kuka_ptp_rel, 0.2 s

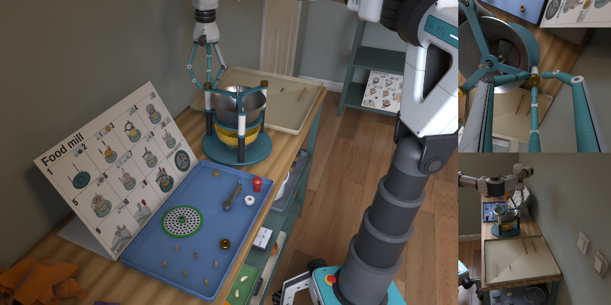R joints 85 69 -81 90 -92 94 -118, 510 -399 215, 0 0 -100, 75 -66 0, 33, tips 0 -23 199, 20 11 200, -20 11 199. Torso joints 458. Base. Camera 574 624 717, -11 -79 -61, -99 13 1

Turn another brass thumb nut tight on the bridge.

PTP_REL {A1 0.40, A2 0.13, A3 -0.55, A4 0.07, A5 0.21, A6 -0.21, A7 -24.48}
GRIP(23.2)
SET_thumb({thumb_x 0.0, thumb_y 4.8, thumb_z 0.0})
SET_index({index_x -3.8, index_y -2.2, index_z 0.0})
SET_middle({middle_x 3.2, middle_y -1.7, middle_z 0.0})
